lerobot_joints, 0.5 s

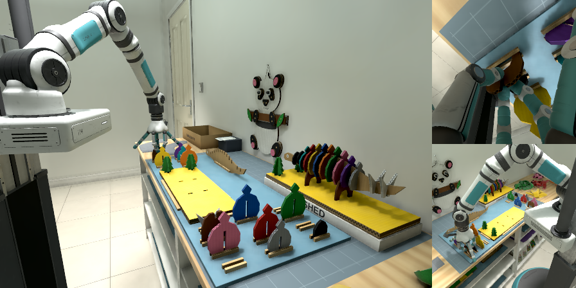R joints -67 48 93 0 39 140, 287 526 79, 0 0 -100, 29 -96 0, 12, tips 0 -14 147, 112 -37 130, 8 12 146, -8 11 147, -113 -37 129. Torso joints 750. Base. Camera 435 -670 371, 12 97 -22, 99 -13 -1
{"j1.pos": -66.6, "j2.pos": 48.0, "j3.pos": 93.5, "j4.pos": 0.1, "j5.pos": 38.6, "j6.pos": 139.9, "grip.pos": 8, "thumb_x.pos": 0.0, "thumb_y.pos": -13.9, "thumb_z.pos": 147.0, "index_x.pos": 112.0, "index_y.pos": -36.5, "index_z.pos": 130.0, "middle_x.pos": 8.2, "middle_y.pos": 11.7, "middle_z.pos": 146.5, "ring_x.pos": -8.1, "ring_y.pos": 11.0, "ring_z.pos": 147.2, "little_x.pos": -113.1, "little_y.pos": -36.9, "little_z.pos": 128.9, "t1.pos": 750.0, "forward.pos": 0.0, "left.pos": 0.0, "turn_left.pos": 0.0}

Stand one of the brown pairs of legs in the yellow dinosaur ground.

{"j1.pos": -66.6, "j2.pos": 48.3, "j3.pos": 93.4, "j4.pos": 0.1, "j5.pos": 38.2, "j6.pos": 139.9, "grip.pos": 0, "thumb_x.pos": 0.0, "thumb_y.pos": -3.4, "thumb_z.pos": 144.0, "index_x.pos": 111.9, "index_y.pos": -36.7, "index_z.pos": 130.1, "middle_x.pos": 3.1, "middle_y.pos": 4.7, "middle_z.pos": 144.1, "ring_x.pos": -2.1, "ring_y.pos": 2.7, "ring_z.pos": 144.1, "little_x.pos": -112.8, "little_y.pos": -37.0, "little_z.pos": 129.1, "t1.pos": 750.0, "forward.pos": 0.0, "left.pos": 0.0, "turn_left.pos": 0.0}
